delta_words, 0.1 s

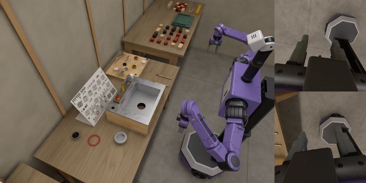R 694 1010 1380, 0 100 0, 99 0 -15, 62. L 278 995 564, 0 100 0, 39 0 92, 51. Base. Camera 1323, 0 76 65, 100 0 0

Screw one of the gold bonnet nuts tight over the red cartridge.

R left 3 down 1 away 1 tipaway 0 L left 2 down 1 away 1 tipaway 0 B522500493
